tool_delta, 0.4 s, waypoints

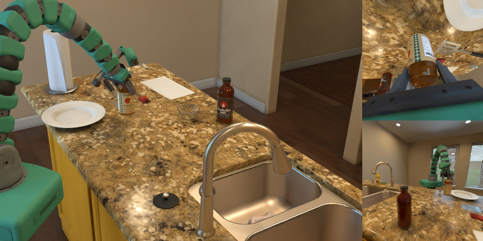R -222 726 1764, 32 84 44, -81 0 59, 66. Camera 883, 0 44 90, 100 -1 0

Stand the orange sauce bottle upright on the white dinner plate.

R557650461495501493490
